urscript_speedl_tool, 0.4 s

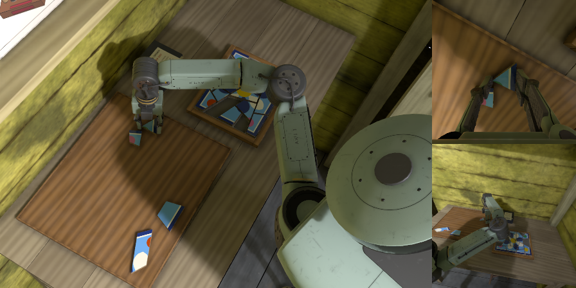R -95 1236 742, 0 100 0, 100 0 -1, 45. Base. Camera 1267, 8 87 48, 100 -9 0

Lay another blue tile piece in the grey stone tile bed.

speedl(in_tool([0.000, 0.000, -0.023, 0.00, 0.00, 0.00]), a=5)
rq_move(170)
set_base([0.000, 0.000, 0.000])
